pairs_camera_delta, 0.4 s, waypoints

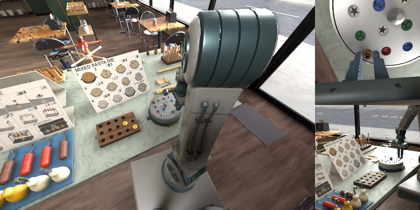R 124 13 685, 0 63 77, -30 -74 60, 19. Camera 627, 0 -64 -77

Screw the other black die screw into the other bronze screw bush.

position x=+0 y=+0 z=+0 rotation rx=-0.4 ry=-29.0 rz=-35.9
